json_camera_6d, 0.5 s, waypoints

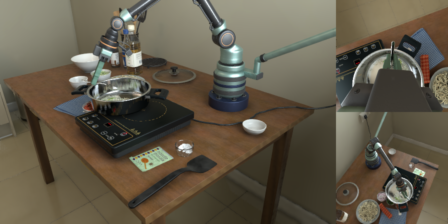R -282 -118 1093, -42 85 31, -24 -43 87, 7. Camera 556, -3 -89 -45
{"arm": {"position": [-0.282, -0.118, 1.093], "rotation": [-0.873, -0.296, -0.388, -0.239, -0.433, 0.869], "gripper": 0.007}}

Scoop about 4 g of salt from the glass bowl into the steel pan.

{"arm": {"position": [-0.254, -0.136, 1.092], "rotation": [-0.526, -0.695, -0.489, -0.240, -0.431, 0.870], "gripper": 0.000}}
